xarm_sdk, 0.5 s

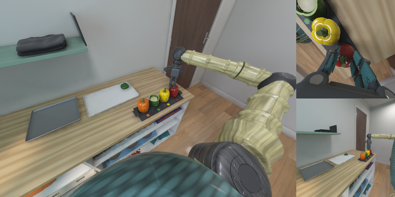R 582 -522 953, 0 0 -100, 69 -72 0, 40. Base. Head -29 45. Camera 121 -41 1432, 61 -34 -71, -49 -87 0
arm.set_servo_cartesian([582.2, -522.1, 953.1, 180.0, -0.1, 43.5])
arm.set_gripper_position(301)
base.move(0.0, 0.0, 0.0)
head.move(-29.2, 45.4)

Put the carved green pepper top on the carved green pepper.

arm.set_servo_cartesian([630.0, -471.4, 971.0, 179.9, -0.4, 50.7])
base.move(0.1, 0.0, 0.0)
